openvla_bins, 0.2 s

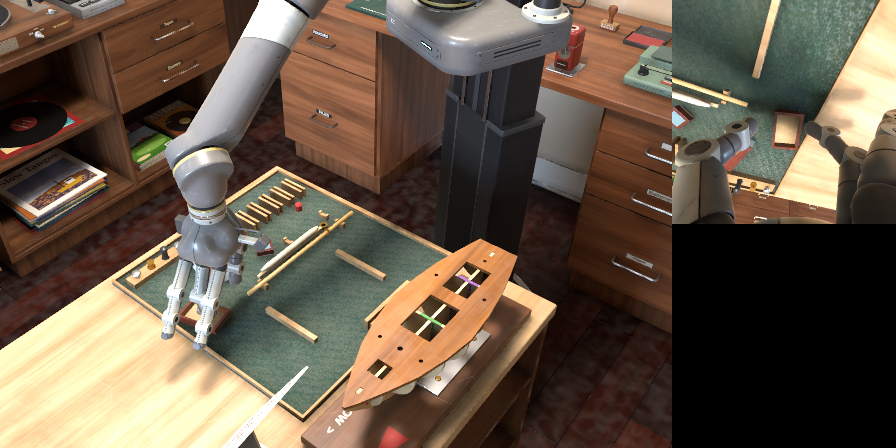R -200 119 1265, 2 77 63, -38 59 -71, 64, tips 0 -48 176, 30 125 157, 0 39 178, -30 124 157. Base. Camera 1806, -2 -76 -64

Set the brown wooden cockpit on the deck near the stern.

113 135 133 128 136 135 99 128 131 128 128 128 127 128 129 128 128 129 128 128 128 128
